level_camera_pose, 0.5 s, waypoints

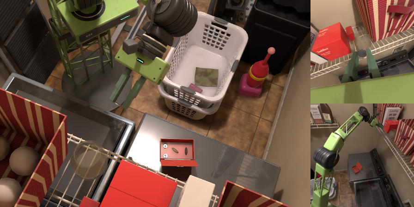R -44 817 362, -49 44 -76, -84 0 54, 22. Base. Camera 1801, 5 91 41, 100 -5 0
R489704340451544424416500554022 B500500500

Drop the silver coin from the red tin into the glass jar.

R479706323451544425416500554000
